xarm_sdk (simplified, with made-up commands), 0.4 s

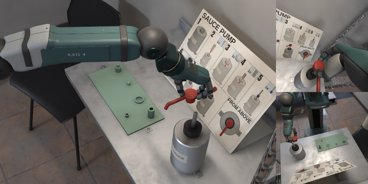R 738 -173 297, 3 9 -100, 92 -40 0, 28, tips 15 25 124, 24 68 125, 7 68 125. Camera 353 -771 1075, 24 62 -74, 94 -35 0
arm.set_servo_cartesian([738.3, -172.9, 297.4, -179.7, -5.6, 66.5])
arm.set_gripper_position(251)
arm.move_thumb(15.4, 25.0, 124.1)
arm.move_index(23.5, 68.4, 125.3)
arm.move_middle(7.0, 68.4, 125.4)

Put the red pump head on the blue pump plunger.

arm.set_servo_cartesian([742.2, -203.0, 305.4, -180.2, -5.7, 64.6])
arm.set_gripper_position(122)
arm.move_thumb(19.4, 61.5, 109.0)
arm.move_index(21.2, 49.9, 119.4)
arm.move_middle(5.8, 48.2, 117.1)
